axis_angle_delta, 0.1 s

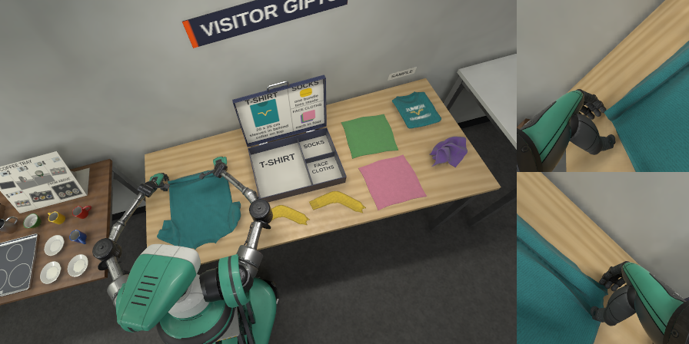R 737 -178 820, 7 1 -100, 99 12 7, 46, tips 16 16 125, 21 77 126, 4 77 125, -12 78 121, -28 80 109. L 736 154 821, 8 -2 -100, -99 14 -8, 47, tips 15 -16 124, 21 -78 125, 4 -77 125, -12 -78 122, -27 -80 109. Base. Camera -146 -447 2270, 48 4 -87, -21 -97 -16

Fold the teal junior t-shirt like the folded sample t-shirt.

right position: 0.1 -0.1 -0.1; gripper: 4.6; thumb: 0.0 -0.1 0.0; index: 0.0 0.0 0.0; middle: 0.0 0.0 0.0; ring: 0.0 0.0 0.0; little: 0.0 -0.1 0.0
left position: 0.1 0.1 -0.1; gripper: 4.7; thumb: 0.0 0.0 0.0; index: 0.0 0.0 0.0; middle: 0.0 0.1 0.0; ring: 0.0 0.0 0.0; little: 0.0 0.1 0.0
base: 0.0 0.0 0.0
